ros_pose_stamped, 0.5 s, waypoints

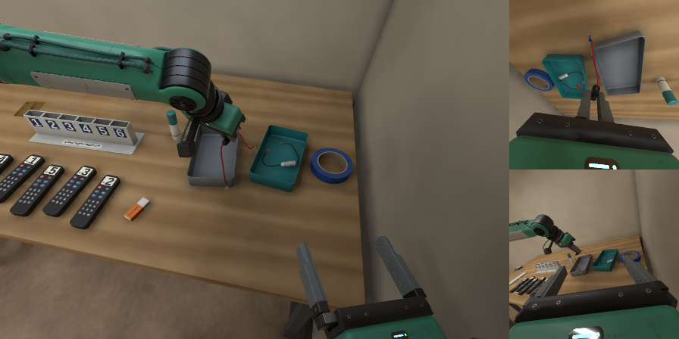R 483 11 229, 54 84 -7, 82 -54 -17, 110. L 560 353 154, 45 12 -89, -30 95 -3, 13. Camera 286 -7 568, 46 45 -76, 73 -68 3
right_pose: {position: {x: 0.4826, y: 0.0105, z: 0.2288}, orientation: {x: -0.670, y: -0.295, z: -0.568, w: 0.376}}
right_gripper: {position: 0.1100}
left_pose: {position: {x: 0.5599, y: 0.3530, z: 0.1538}, orientation: {x: -0.153, y: 0.959, z: 0.022, w: 0.238}}
left_gripper: {position: 0.0129}

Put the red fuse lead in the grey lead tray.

right_pose: {position: {x: 0.4826, y: 0.0105, z: 0.2287}, orientation: {x: -0.670, y: -0.295, z: -0.568, w: 0.376}}
left_pose: {position: {x: 0.5346, y: 0.4403, z: 0.1519}, orientation: {x: -0.174, y: 0.954, z: 0.042, w: 0.240}}
left_gripper: {position: 0.0000}
